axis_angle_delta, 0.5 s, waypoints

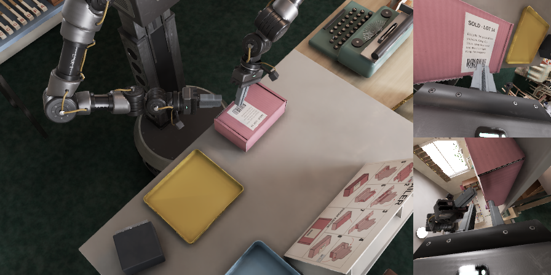R 384 -114 84, 69 72 -10, -14 -1 -99, 30. L 448 -77 103, 10 -50 -86, -3 -87 50, 4. Camera 969 -687 1270, -38 32 -87, 72 69 -6

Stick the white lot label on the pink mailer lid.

right position: -2.9 -9.1 5.7; rotation: 0.08 -0.48 -0.87 0.3; gripper: 4.0
left position: 1.5 10.3 9.3; rotation: 0.93 -0.24 0.27 0.1; gripper: 4.3
